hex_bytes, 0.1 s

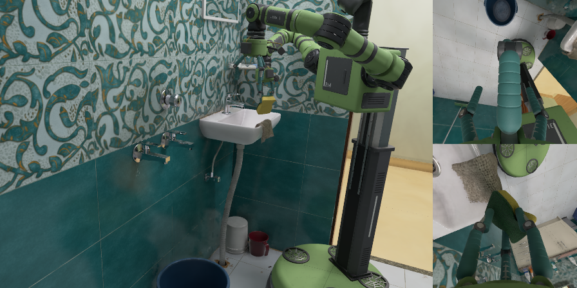R 236 277 1600, 6 96 -26, 97 -12 -20, 45. L 135 150 1262, 0 100 0, -33 0 95, 102. Camera 1290, 1 30 96, 100 -4 0

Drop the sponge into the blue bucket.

7318148857C57197F791E800800800800800800000
